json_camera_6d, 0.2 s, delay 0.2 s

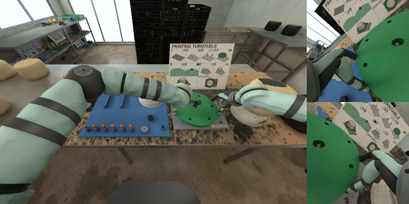R 336 24 558, -10 66 74, 10 -73 67, 81, tips 7 -10 102, 20 91 104, 5 90 106. L 113 22 558, 10 66 74, 10 74 -67, 81, tips 8 12 101, 19 -84 106, 5 -89 105. Base. Head 0 40. Camera 1362, 0 -67 -74
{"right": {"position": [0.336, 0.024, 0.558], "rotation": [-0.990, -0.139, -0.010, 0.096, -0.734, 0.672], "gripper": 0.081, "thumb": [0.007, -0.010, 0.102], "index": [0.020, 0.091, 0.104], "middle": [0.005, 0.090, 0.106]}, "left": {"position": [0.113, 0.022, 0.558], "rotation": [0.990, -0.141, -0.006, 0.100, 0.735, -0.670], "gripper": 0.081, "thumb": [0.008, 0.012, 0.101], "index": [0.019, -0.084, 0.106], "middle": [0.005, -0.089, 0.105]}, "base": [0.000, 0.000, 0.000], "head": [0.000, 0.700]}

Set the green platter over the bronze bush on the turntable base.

{"right": {"position": [0.328, 0.030, 0.563], "rotation": [-0.991, -0.126, -0.032, 0.072, -0.737, 0.672], "gripper": 0.073, "thumb": [0.016, -0.007, 0.103], "index": [0.032, 0.090, 0.102], "middle": [0.005, 0.090, 0.106]}, "left": {"position": [0.120, 0.031, 0.563], "rotation": [0.991, -0.127, -0.029, 0.075, 0.735, -0.674], "gripper": 0.072, "thumb": [0.017, 0.006, 0.103], "index": [0.029, -0.072, 0.108], "middle": [0.005, -0.089, 0.105]}, "base": [0.000, 0.000, 0.000], "head": [-0.002, 0.700]}
